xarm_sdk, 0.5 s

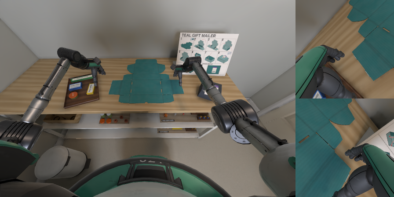R 667 -196 48, -9 -7 -99, 97 20 -11, 96, tips 15 -12 123, 21 106 124, 4 106 125, -13 107 122, -28 104 102. L 564 329 134, -9 3 -100, -99 8 9, 96, tips 15 12 123, 21 -106 124, 4 -106 125, -13 -107 122, -28 -104 102. Base. Head 2 50. Camera 102 4 561, 60 3 -80, 4 -100 0
right.set_servo_cartesian([667.1, -196.1, 48.0, -173.9, 2.8, 101.8])
right.set_gripper_position(850)
right.move_thumb(15.0, -12.1, 123.0)
right.move_index(21.1, 105.7, 124.2)
right.move_middle(4.0, 106.4, 125.3)
right.move_ring(-12.5, 106.8, 121.6)
right.move_little(-28.2, 104.4, 102.2)
left.set_servo_cartesian([563.8, 329.4, 134.4, 174.8, 1.3, -94.5])
left.set_gripper_position(850)
left.move_thumb(15.0, 12.0, 123.1)
left.move_index(21.1, -105.7, 124.2)
left.move_middle(4.0, -106.2, 125.3)
left.move_ring(-12.6, -106.9, 121.5)
left.move_little(-28.2, -104.4, 102.2)
base.move(0.0, 0.0, 0.0)
head.move(2.5, 50.0)

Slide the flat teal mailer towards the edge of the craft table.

right.set_servo_cartesian([666.8, -196.2, 48.2, -173.9, 2.7, 101.8])
right.move_thumb(14.9, -12.0, 123.1)
right.move_index(21.1, 105.6, 124.3)
right.move_middle(3.9, 106.3, 125.3)
right.move_ring(-12.6, 106.7, 121.6)
right.move_little(-28.2, 104.3, 102.2)
left.set_servo_cartesian([641.4, 272.2, 54.7, 173.8, 2.0, -96.0])
base.move(0.0, 0.1, 0.0)
